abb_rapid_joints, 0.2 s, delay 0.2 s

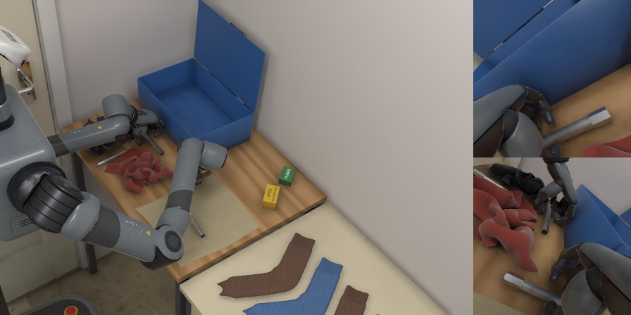R joints 41 25 -48 86 67 -58 -33, 572 34 806, 2 6 -100, 20 98 6, 12, tips 17 26 108, 26 66 109, 6 44 74, -13 41 67. L joints -3 13 -17 111 -11 -71 37, 532 242 805, 5 1 -100, -96 -27 -5, 14, tips 17 -25 108, 26 -67 109, 6 -44 75, -13 -40 67. Torso joints 655. Base. Camera -135 -1134 2242, 43 57 -70, 84 -54 7
T_ROB_R: MoveAbsJ [40.5,25.3,-47.9,85.6,66.9,-58.2,-32.9], vmax, fine, tool0;
T_ROB_R: g_MoveTo 12.4;
T_ROB_R: Set_thumb [17.0,26.0,107.5];
T_ROB_R: Set_index [25.7,66.1,109.1];
T_ROB_R: Set_middle [5.6,43.6,74.4];
T_ROB_R: Set_ring [-13.1,40.6,66.5];
T_ROB_L: MoveAbsJ [-2.8,13.1,-16.5,111.0,-10.8,-71.3,36.6], vmax, fine, tool0;
T_ROB_L: g_MoveTo 14.0;
T_ROB_L: Set_thumb [17.5,-25.2,107.9];
T_ROB_L: Set_index [25.8,-67.5,108.8];
T_ROB_L: Set_middle [5.6,-43.8,75.0];
T_ROB_L: Set_ring [-13.1,-40.4,66.6];
Set_torso [654.7];
Set_base [0.0,0.0,0.0];

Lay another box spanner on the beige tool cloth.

T_ROB_R: MoveAbsJ [40.4,24.8,-48.1,84.4,66.9,-57.6,-33.7], vmax, fine, tool0;
T_ROB_R: g_MoveTo 12.7;
T_ROB_R: Set_thumb [17.0,25.5,107.6];
T_ROB_R: Set_index [25.9,66.2,109.0];
T_ROB_R: Set_middle [5.6,43.6,74.5];
T_ROB_R: Set_ring [-13.2,40.2,66.1];
T_ROB_L: MoveAbsJ [-2.6,13.0,-16.6,109.5,-10.9,-70.3,36.8], vmax, fine, tool0;
T_ROB_L: g_MoveTo 14.3;
T_ROB_L: Set_thumb [17.5,-24.8,108.2];
T_ROB_L: Set_index [25.8,-68.7,108.9];
T_ROB_L: Set_middle [5.6,-43.9,75.5];
T_ROB_L: Set_ring [-13.2,-40.4,66.4];
Set_base [-0.1,0.0,0.0];
